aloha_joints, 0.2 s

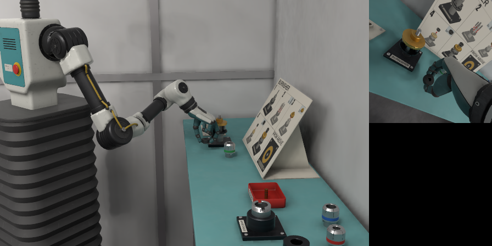R joints 4 26 107 -3 -87 53, 430 -429 52, 0 0 -100, 64 -77 0, 27, tips 15 26 124, 24 68 126, 6 68 125, -10 43 56, -22 41 51. Torso joints 430. Base. Camera -884 -1444 578, 73 63 -27, 65 -76 -2
[0.063, 0.455, 1.864, -0.056, -1.516, 0.933, 0.28, 0.015, 0.026, 0.124, 0.024, 0.068, 0.126, 0.006, 0.068, 0.125, -0.010, 0.043, 0.056, -0.022, 0.041, 0.051, 0.430, 0.000, 0.000, 0.000]

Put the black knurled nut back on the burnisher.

[0.065, 0.456, 1.864, -0.055, -1.518, 0.932, 0.13, 0.016, 0.032, 0.123, 0.023, 0.064, 0.125, 0.006, 0.065, 0.124, -0.010, 0.043, 0.057, -0.021, 0.041, 0.052, 0.430, 0.000, 0.000, 0.000]
